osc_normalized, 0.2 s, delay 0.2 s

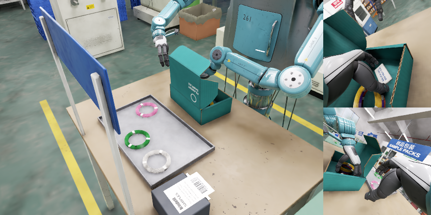R 402 -240 134, 16 52 -84, 59 64 50, 72, tips 15 3 125, 21 90 125, 4 90 125. L 371 -89 34, 1 -1 -100, -74 67 -2, 73, tips 15 -4 125, 22 -91 126, 4 -94 125. Base. Camera 958 603 657, -41 -68 -61, -83 56 -6

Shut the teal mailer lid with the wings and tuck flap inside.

[0.072, 0.005, 0.008, -0.043, 0.162, 0.025, -0.50, 0.000, 0.000, 0.000, 0.000, 0.000, 0.000, 0.000, 0.000, 0.000, -0.008, 0.116, 0.130, -0.138, -0.018, -0.160, -0.71, 0.000, 0.000, 0.000, 0.000, 0.000, 0.000, 0.000, 0.007, -0.002, 0.000, 0.000, 0.000]
